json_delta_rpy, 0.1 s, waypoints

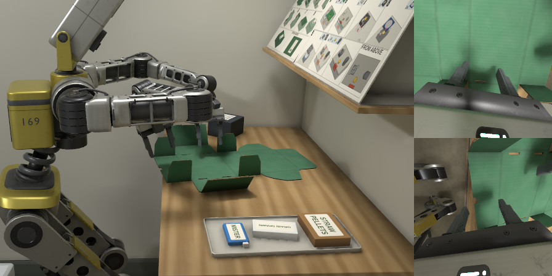R 321 38 850, 29 3 -96, 95 14 29, 68. L 508 92 842, 2 -27 -96, -98 19 -7, 63. Base. Camera 6 -1334 1356, 31 90 -31, 95 -31 3

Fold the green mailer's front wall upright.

{"right": {"position": {"x": 6.4, "y": 13.8, "z": -22.0}, "rotation": {"roll": 0.9, "pitch": 0.5, "yaw": -8.5}}, "left": {"position": {"x": -6.5, "y": -1.9, "z": -21.0}, "rotation": {"roll": 0.9, "pitch": 3.5, "yaw": 7.5}}}
